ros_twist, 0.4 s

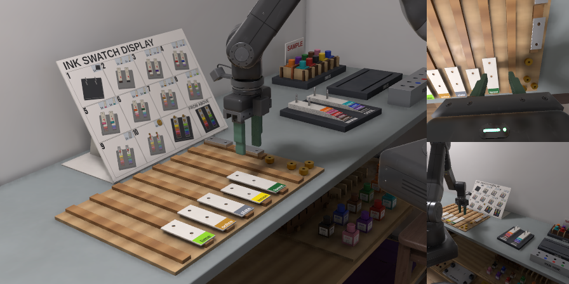R 372 307 88, 0 0 -100, 37 -93 0, 47. Base. Camera -626 911 566, 82 -43 -37, -48 -88 -4

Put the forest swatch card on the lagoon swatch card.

twist: {linear: {x: -0.033, y: 0.041, z: -0.093}, angular: {x: 0.00, y: 0.00, z: 0.00}}
gripper: {position: 0.047}
cmd_vel: {linear: {x: 0.000, y: 0.000}, angular: {z: 0.000}}
